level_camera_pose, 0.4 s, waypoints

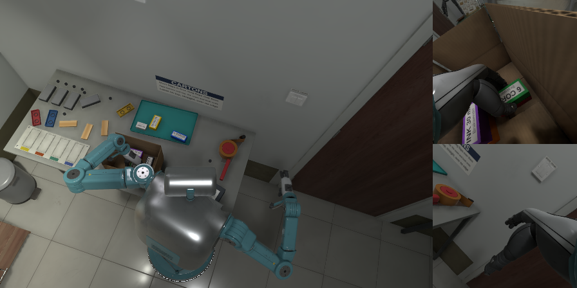R 464 1566 479, 3 94 34, 10 -34 93, 96, tips 15 -12 123, 21 106 124, 4 106 126. L -324 1702 590, -18 96 -19, -96 -13 24, 36, tips 15 -21 124, 21 -71 125, 4 -72 125. Base. Camera 1758, 7 91 40, 100 -8 0
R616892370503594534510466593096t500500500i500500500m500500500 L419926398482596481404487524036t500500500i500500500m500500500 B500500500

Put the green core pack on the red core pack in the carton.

Rt500500501i500499500 L419926398482597481404486523040t500502500i500497500m500498500
